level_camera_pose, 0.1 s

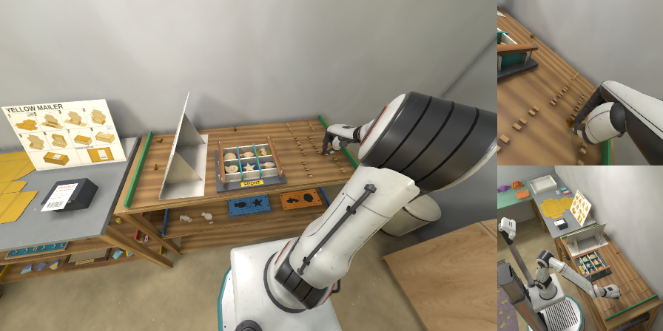R 385 582 585, -2 99 11, -23 -11 97, 0, tips 21 57 176, 23 75 178, 9 63 89, -14 60 80, -31 60 73. Base. Camera 652, 0 77 64, 100 0 0
R596646396498599511477489597000t500500500i500500500m500500500r500500500l500500500 B500500500

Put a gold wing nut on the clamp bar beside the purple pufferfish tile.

R595636396498599510475489596000t502518493i503482493r500501499l501500500
